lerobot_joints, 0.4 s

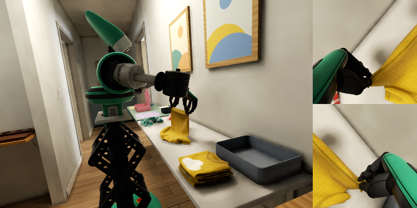R joints 71 52 -76 121 57 -80 54, 423 -115 189, -21 -6 -98, 95 24 -21, 0, tips 13 40 124, 22 50 126, 3 52 125, -12 47 122, -28 49 109. L joints 59 48 -62 121 53 -86 50, 422 107 189, -21 5 -98, -94 25 22, 0, tips 15 -37 125, 22 -50 126, 2 -47 124, -12 -47 122, -28 -49 109. Torso joints 329. Base. Camera -24 -963 408, 28 95 -16, 95 -29 -9
{"right_j1.pos": 71.4, "right_j2.pos": 52.1, "right_j3.pos": -76.0, "right_j4.pos": 121.5, "right_j5.pos": 57.2, "right_j6.pos": -79.8, "right_j7.pos": 53.9, "right_grip.pos": 0, "right_thumb_x.pos": 12.5, "right_thumb_y.pos": 39.7, "right_thumb_z.pos": 124.2, "right_index_x.pos": 21.6, "right_index_y.pos": 50.3, "right_index_z.pos": 125.7, "right_middle_x.pos": 2.5, "right_middle_y.pos": 51.8, "right_middle_z.pos": 125.2, "right_ring_x.pos": -12.4, "right_ring_y.pos": 47.1, "right_ring_z.pos": 122.0, "right_little_x.pos": -27.7, "right_little_y.pos": 48.9, "right_little_z.pos": 109.1, "left_j1.pos": 58.8, "left_j2.pos": 47.7, "left_j3.pos": -62.5, "left_j4.pos": 120.9, "left_j5.pos": 52.7, "left_j6.pos": -86.1, "left_j7.pos": 49.5, "left_grip.pos": 0, "left_thumb_x.pos": 15.2, "left_thumb_y.pos": -37.4, "left_thumb_z.pos": 124.6, "left_index_x.pos": 21.8, "left_index_y.pos": -50.1, "left_index_z.pos": 125.6, "left_middle_x.pos": 2.4, "left_middle_y.pos": -46.7, "left_middle_z.pos": 124.5, "left_ring_x.pos": -12.4, "left_ring_y.pos": -47.0, "left_ring_z.pos": 121.9, "left_little_x.pos": -27.6, "left_little_y.pos": -49.0, "left_little_z.pos": 108.7, "t1.pos": 329.5, "forward.pos": 0.0, "left.pos": 0.0, "turn_left.pos": 0.0}

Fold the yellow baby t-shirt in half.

{"right_j1.pos": 71.3, "right_j2.pos": 52.6, "right_j3.pos": -75.8, "right_j4.pos": 122.1, "right_j5.pos": 57.7, "right_j6.pos": -80.1, "right_j7.pos": 54.1, "right_grip.pos": 0, "right_thumb_x.pos": 20.7, "right_thumb_y.pos": 78.5, "right_thumb_z.pos": 102.2, "right_index_x.pos": 18.4, "right_index_y.pos": 27.6, "right_index_z.pos": 114.5, "right_middle_x.pos": 4.7, "right_middle_y.pos": 40.4, "right_middle_z.pos": 118.8, "right_ring_x.pos": -12.4, "right_ring_y.pos": 47.1, "right_ring_z.pos": 122.0, "right_little_x.pos": -27.5, "right_little_y.pos": 49.5, "right_little_z.pos": 109.1, "left_j1.pos": 58.7, "left_j2.pos": 47.8, "left_j3.pos": -62.5, "left_j4.pos": 121.9, "left_j5.pos": 52.6, "left_j6.pos": -86.6, "left_j7.pos": 50.2, "left_grip.pos": 0, "left_thumb_x.pos": 20.4, "left_thumb_y.pos": -76.1, "left_thumb_z.pos": 103.5, "left_index_x.pos": 18.5, "left_index_y.pos": -27.0, "left_index_z.pos": 113.5, "left_middle_x.pos": 5.6, "left_middle_y.pos": -37.4, "left_middle_z.pos": 118.9, "left_ring_x.pos": -12.4, "left_ring_y.pos": -47.8, "left_ring_z.pos": 121.9, "left_little_x.pos": -27.6, "left_little_y.pos": -49.1, "left_little_z.pos": 108.7, "t1.pos": 329.5, "forward.pos": 4.2, "left.pos": 1.1, "turn_left.pos": 0.0}
